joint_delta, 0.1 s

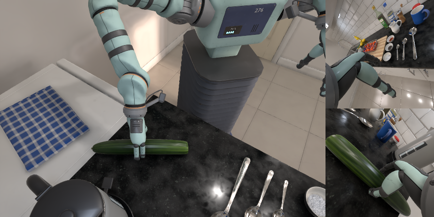R joints -37 126 16 110 71 -28 77, 466 -445 22, 0 0 -100, 98 -17 0, 40, tips 13 11 104, 17 64 105, 4 64 105. L joints 118 43 -72 105 116 -112 124, 468 -7 241, 0 0 -100, -100 0 0, 81, tips 13 10 103, 18 -89 104, 3 -90 105. Torso joints 233. Camera 764 -435 576, -62 11 -78, 18 98 1

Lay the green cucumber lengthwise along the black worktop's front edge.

R530494484504529489476485t501514498i500490499m500495499 L500501500501500500500500
